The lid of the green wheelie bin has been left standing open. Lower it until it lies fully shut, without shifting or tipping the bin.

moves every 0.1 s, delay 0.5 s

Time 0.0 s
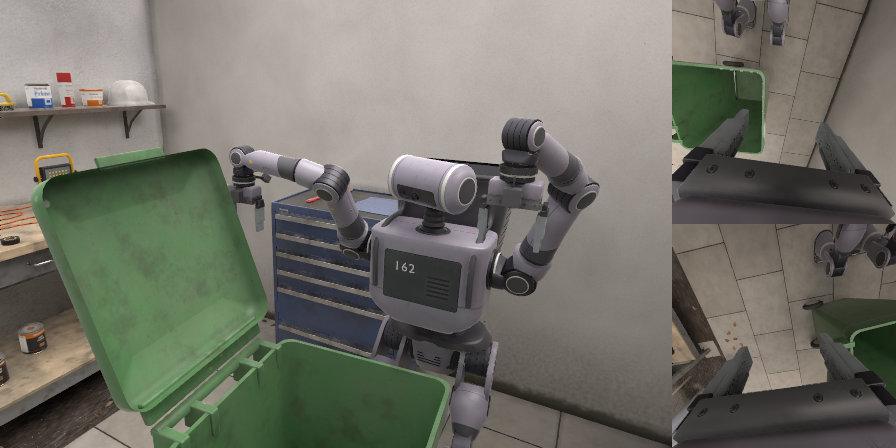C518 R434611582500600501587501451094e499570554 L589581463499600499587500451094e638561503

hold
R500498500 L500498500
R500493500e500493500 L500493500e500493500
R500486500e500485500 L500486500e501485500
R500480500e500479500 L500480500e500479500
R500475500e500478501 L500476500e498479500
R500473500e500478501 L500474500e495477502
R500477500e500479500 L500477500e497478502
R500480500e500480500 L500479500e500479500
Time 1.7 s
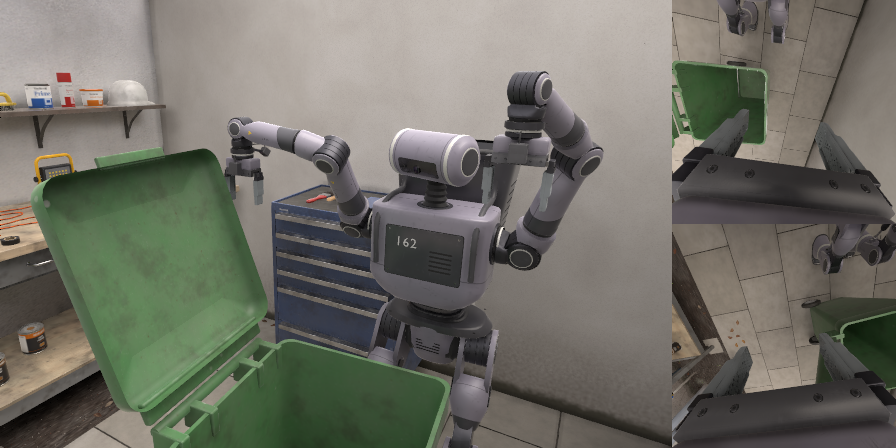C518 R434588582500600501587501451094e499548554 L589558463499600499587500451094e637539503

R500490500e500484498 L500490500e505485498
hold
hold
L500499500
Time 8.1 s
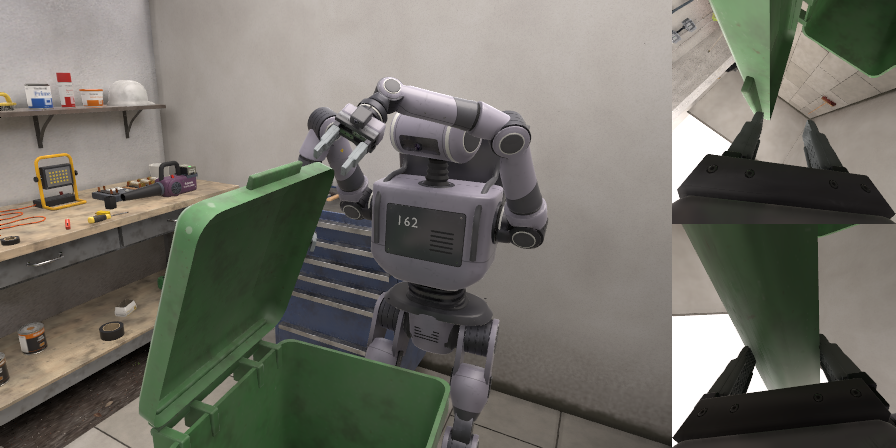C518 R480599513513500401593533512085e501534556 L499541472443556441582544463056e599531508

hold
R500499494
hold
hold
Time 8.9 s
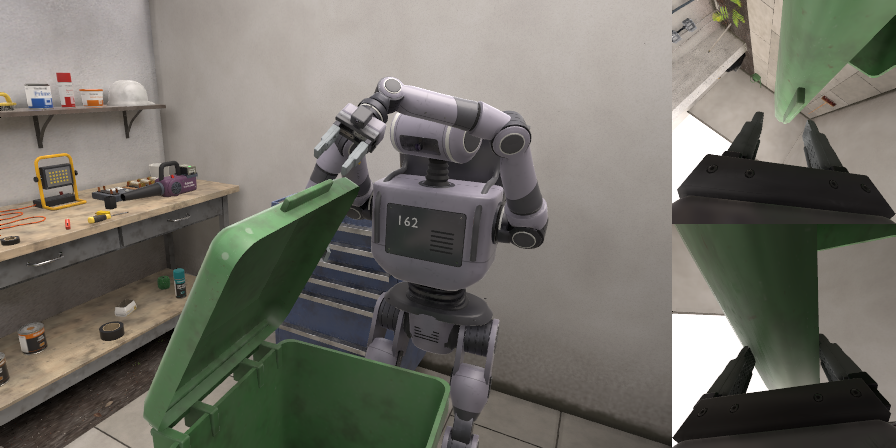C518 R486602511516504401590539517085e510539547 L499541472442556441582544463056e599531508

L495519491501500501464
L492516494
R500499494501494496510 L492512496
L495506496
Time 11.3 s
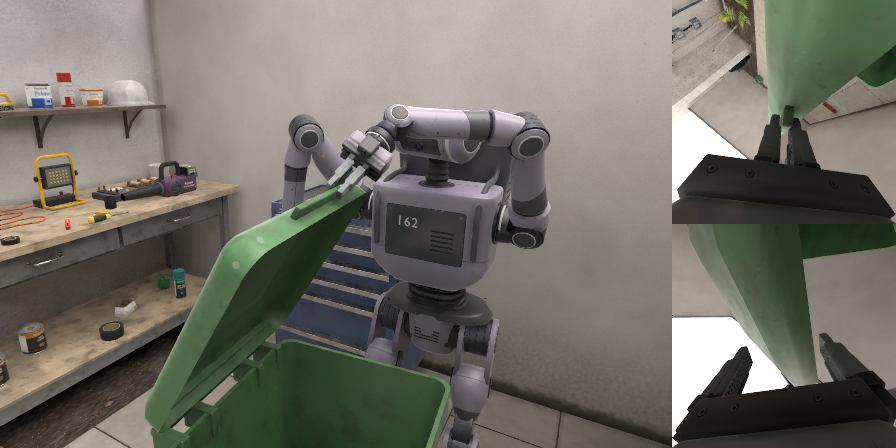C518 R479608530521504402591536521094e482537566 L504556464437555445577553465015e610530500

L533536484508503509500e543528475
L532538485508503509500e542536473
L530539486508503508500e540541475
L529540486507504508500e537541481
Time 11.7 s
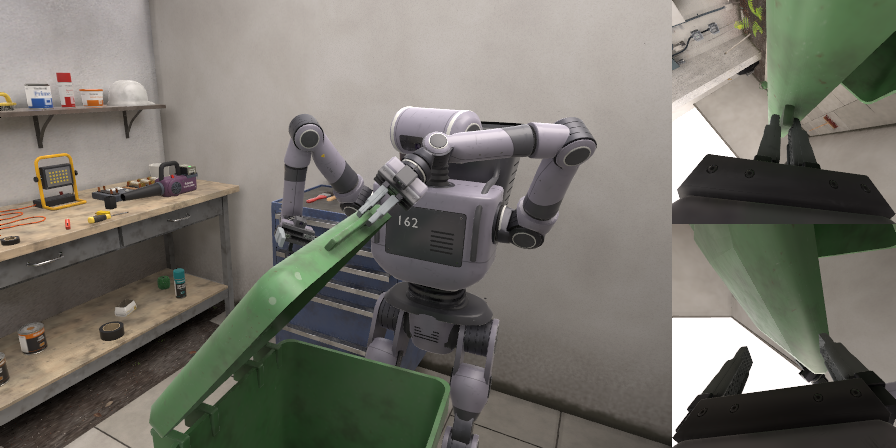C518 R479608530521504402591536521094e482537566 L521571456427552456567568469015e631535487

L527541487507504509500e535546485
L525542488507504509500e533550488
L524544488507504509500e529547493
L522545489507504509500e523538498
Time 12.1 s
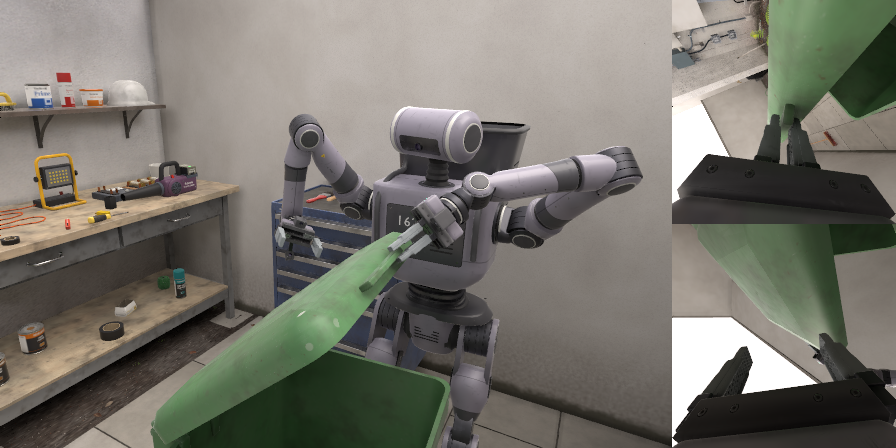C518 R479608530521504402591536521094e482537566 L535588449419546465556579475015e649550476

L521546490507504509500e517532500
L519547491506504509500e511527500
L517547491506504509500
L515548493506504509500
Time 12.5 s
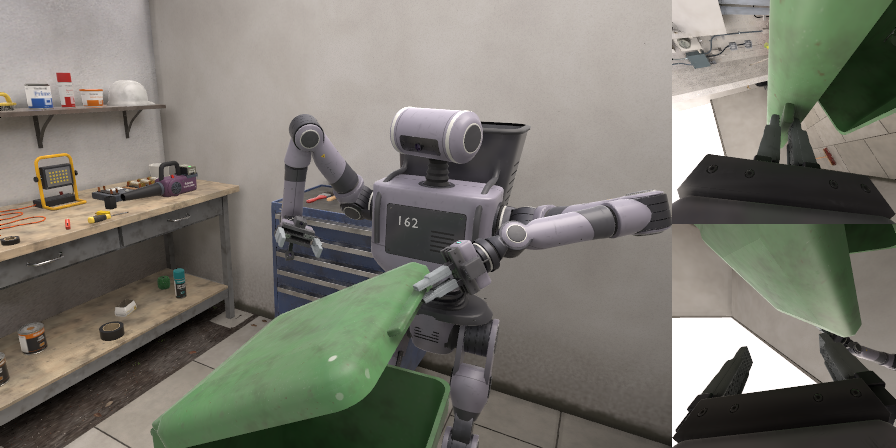C518 R479608530521504402591536521094e482537566 L545604445412539474544587479015e663570472

L513548494506504510500e499531495
L511549495506504510500e495535493
L510549495506505509500e487534493
L507544496505505509500e481529491
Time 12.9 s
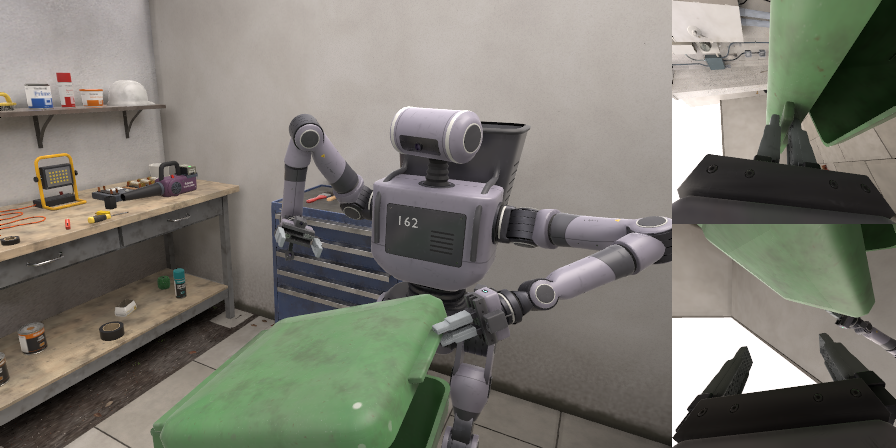C518 R479608530521504402591536521094e482537566 L553625441406529483531594486015e669582471

L505541497504503508500
L503536499504503507500
L502529499503503506500
L501525499503502505500
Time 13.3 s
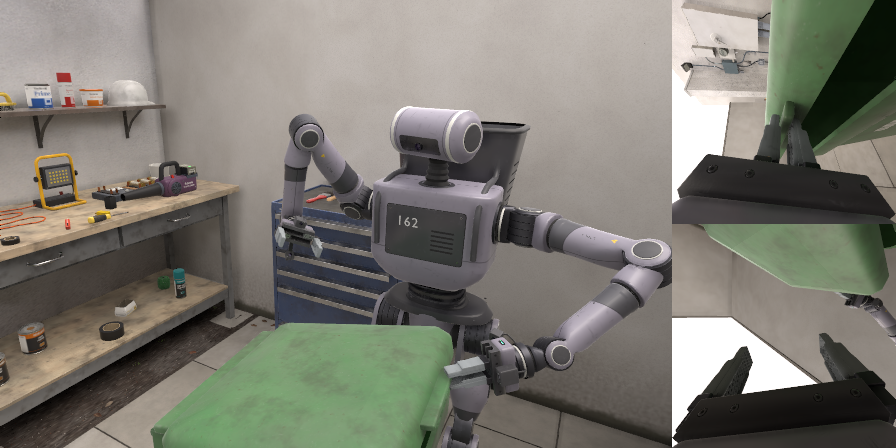C518 R479608530521504402591536521094e482537566 L558647438402516491517598492015e666596469

R500500500 L501520499502501504500
L501515500501501503500
L500511500501501503500
L500508500
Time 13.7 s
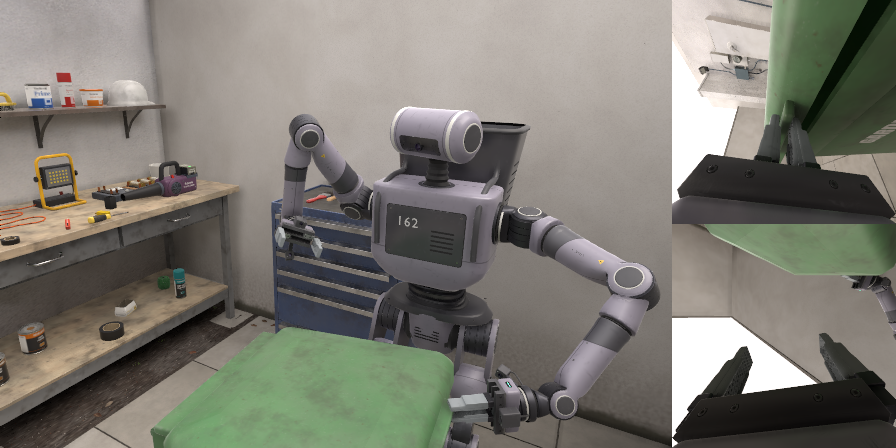C518 R479608530521504402591536521094e482537566 L560663437400506497506600497015e657607466

L500505500501500501500
L500503500
hold
hold
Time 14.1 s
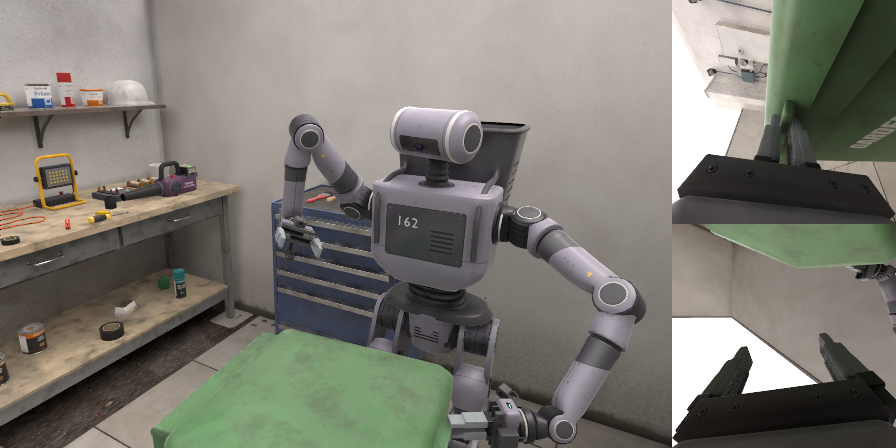C518 R479608530521504402591536521094e482537566 L560671437400500499500600499015e652614466

hold
L503500499500500500540
L506500499500500500540
L513500498500500500540
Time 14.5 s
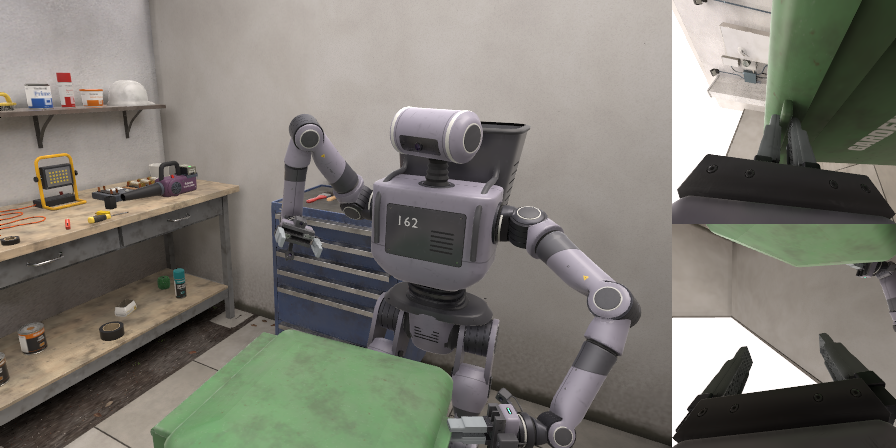C518 R479608530521504402591536521094e482537566 L560672437400500499500600500014e651616466

L520499497500500500540
L530495496500500499540
L537491497500500500539
L533490499e525492509
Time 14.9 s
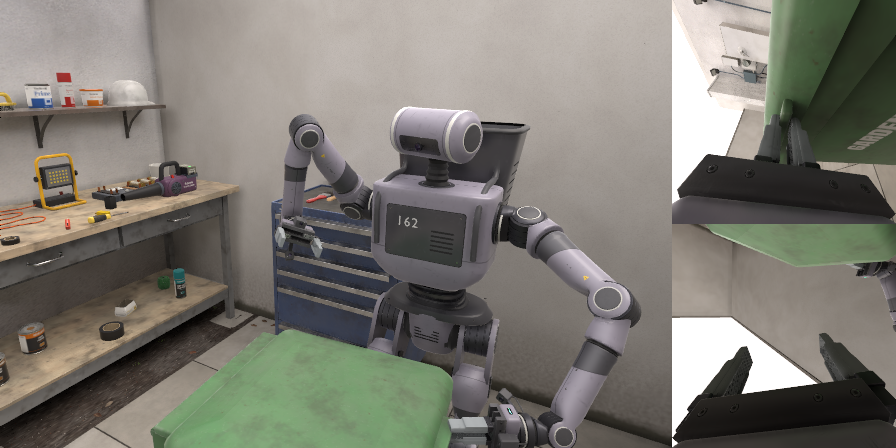C518 R479608530521504402591536521094e482537566 L562672437400500499500600500014e651616466

L523492501
L512495501
hold
L500500500
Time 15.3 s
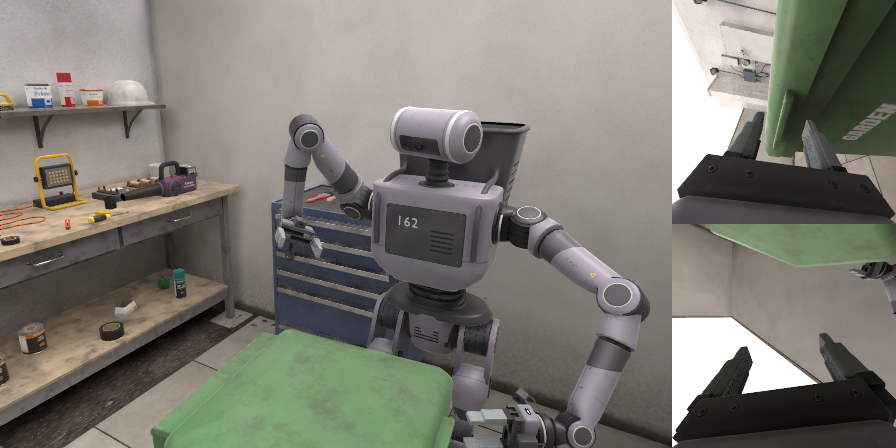C518 R479608530521504402591536521094e482537566 L574670436400500499500600500056e659612468

L500500500
hold
hold
hold
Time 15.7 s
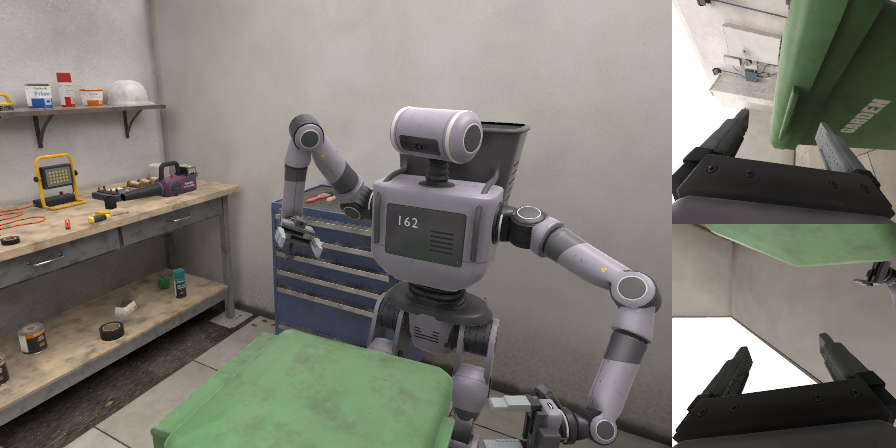C518 R479608530521504402591536521094e482537566 L580667436400500499500600500093e664611470

hold
hold
hold
hold
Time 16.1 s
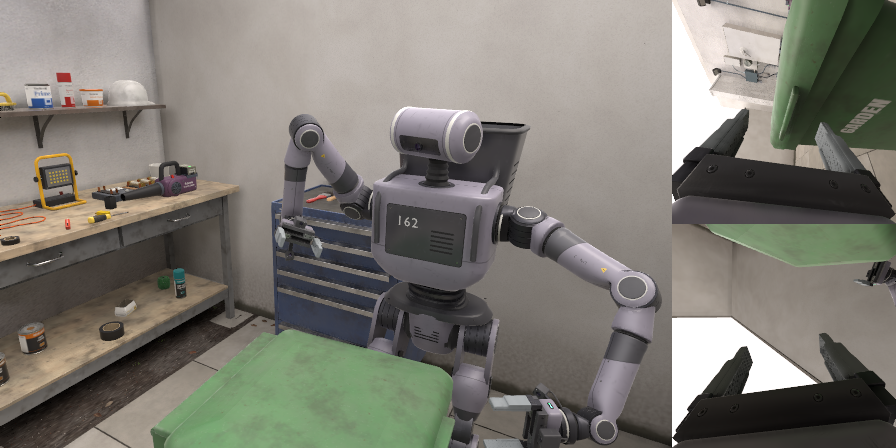C518 R479608530521504402591536521094e482537566 L580667436400500499500600500093e664611470

hold
hold
hold
hold
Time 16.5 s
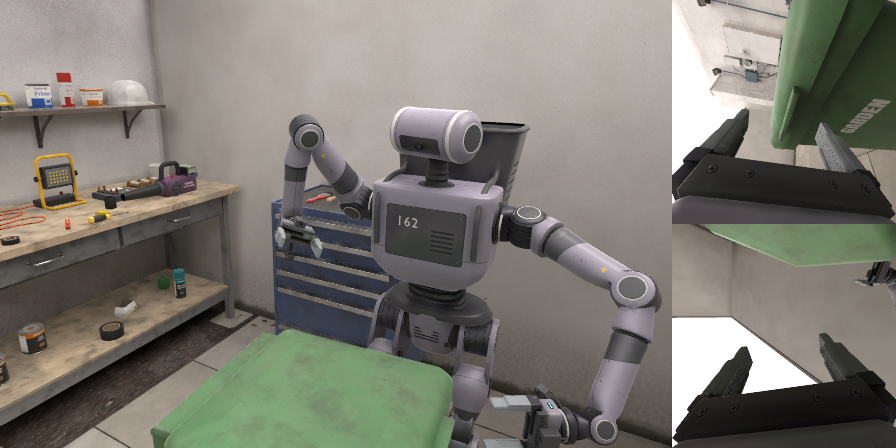C518 R479608530521504402591536521094e482537566 L580667436400500499500600500093e664611470

hold
hold
hold
hold
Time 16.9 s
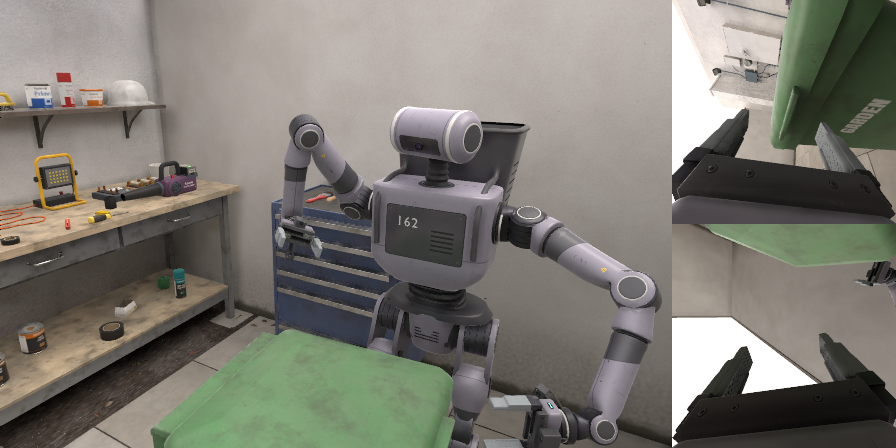C518 R479608530521504402591536521094e482537566 L580667436400500499500600500093e664611470

hold
hold
hold
hold
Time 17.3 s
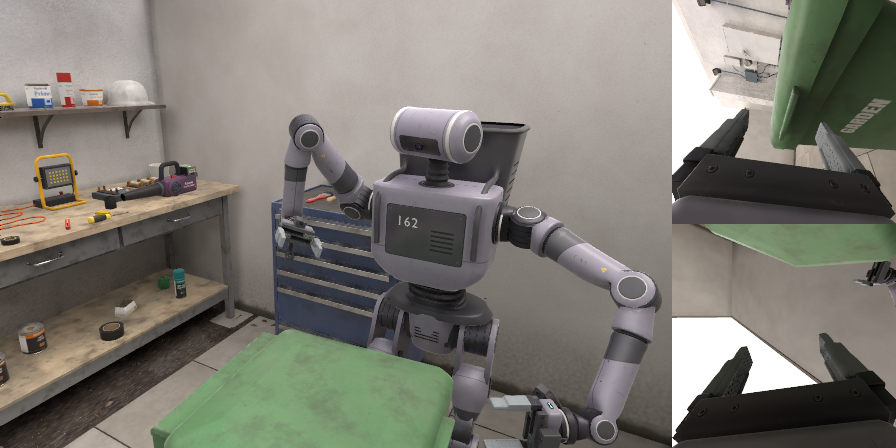C518 R479608530521504402591536521094e482537566 L580667436400500499500600500093e664611470

done
